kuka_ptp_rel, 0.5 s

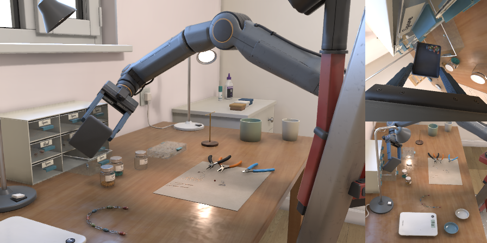R joints -36 56 61 56 88 12, 518 596 144, -66 54 -52, -13 -76 -63, 89. Torso joints 501. Camera -619 681 385, 94 -30 -20, -30 -95 0

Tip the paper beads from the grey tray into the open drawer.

PTP_REL {A1 3.54, A2 4.09, A3 3.41, A4 15.95, A5 6.51, A6 -0.88}
GRIP(85.4)
